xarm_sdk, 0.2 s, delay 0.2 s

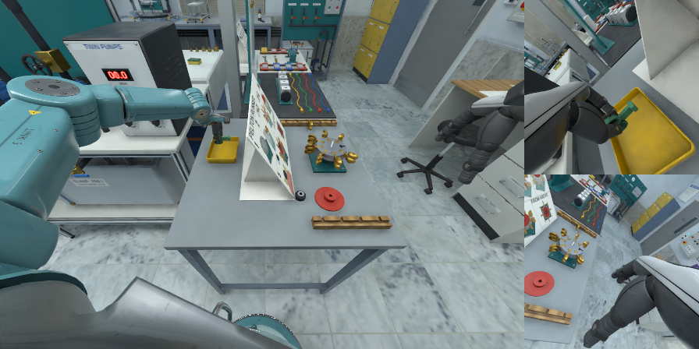R 497 -222 1147, 0 0 -100, 100 0 0, 96, tips 15 -12 123, 21 106 124, 4 106 125. L 652 400 925, 0 0 -100, -94 -34 0, 2, tips 14 -39 124, 21 -56 125, 2 -56 125. Base. Camera 142 27 1364, 64 23 -74, 34 -94 0
right.set_servo_cartesian([496.7, -222.0, 1147.5, -180.0, 0.0, 90.0])
right.set_gripper_position(850)
right.move_thumb(15.0, -12.0, 123.1)
right.move_index(21.2, 105.6, 124.3)
right.move_middle(4.1, 106.3, 125.3)
left.set_servo_cartesian([652.2, 399.6, 924.8, -180.0, 0.3, -70.2])
left.set_gripper_position(22)
left.move_thumb(13.9, -38.7, 123.5)
left.move_index(20.7, -56.4, 124.8)
left.move_middle(1.7, -56.1, 124.6)
base.move(0.0, 0.0, 0.0)

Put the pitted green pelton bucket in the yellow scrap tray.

right.set_servo_cartesian([496.6, -222.1, 1147.5, -180.0, 0.0, 89.9])
left.set_servo_cartesian([655.1, 396.8, 892.3, -179.9, 0.3, -70.2])
left.set_gripper_position(0)
left.move_thumb(13.8, -59.9, 114.5)
left.move_index(20.1, -44.7, 120.3)
left.move_middle(4.4, -43.1, 117.6)
base.move(0.0, -0.3, 0.0)
